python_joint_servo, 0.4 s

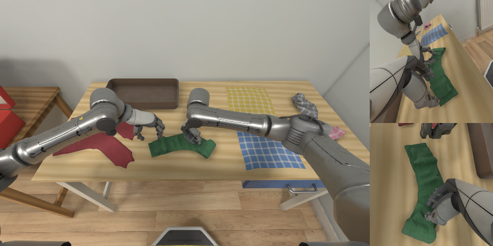R joints 54 31 -67 106 59 -88 27, 531 -51 852, -32 -42 -85, 52 67 -53, 15, tips 16 34 135, 25 66 135, 6 66 135, -11 67 131. L joints 32 53 -42 129 68 -67 -7, 507 145 926, 0 1 -100, -29 96 1, 52, tips 13 -17 134, 25 -85 136, 7 -85 135, -12 -85 131. Torso joints 773. Base. Head 0 50. Camera 133 1 1467, 64 0 -77, 0 -100 0
right.servo_j([0.941, 0.536, -1.177, 1.841, 1.022, -1.533, 0.477])
right.gripper.move(0.015)
right.move_thumb(0.016, 0.034, 0.135)
right.move_index(0.025, 0.066, 0.135)
right.move_middle(0.006, 0.066, 0.135)
right.move_ring(-0.011, 0.067, 0.131)
left.servo_j([0.561, 0.927, -0.729, 2.246, 1.179, -1.162, -0.123])
left.gripper.move(0.052)
left.move_thumb(0.013, -0.017, 0.134)
left.move_index(0.025, -0.085, 0.136)
left.move_middle(0.007, -0.085, 0.135)
left.move_ring(-0.012, -0.085, 0.131)
torso.move(0.773)
base.move(0.000, 0.000, 0.000)
head.move(0.002, 0.874)

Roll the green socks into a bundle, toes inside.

right.servo_j([0.912, 0.587, -1.132, 1.943, 0.966, -1.472, 0.493])
right.gripper.move(0.039)
right.move_thumb(0.013, 0.022, 0.135)
right.move_index(0.025, 0.080, 0.136)
right.move_middle(0.006, 0.080, 0.135)
right.move_ring(-0.012, 0.080, 0.131)
left.servo_j([0.561, 0.927, -0.730, 2.247, 1.178, -1.163, -0.122])
left.move_thumb(0.013, -0.016, 0.134)
left.move_index(0.025, -0.084, 0.135)
left.move_middle(0.006, -0.084, 0.135)
left.move_ring(-0.012, -0.085, 0.132)
base.move(0.000, 0.000, -0.001)
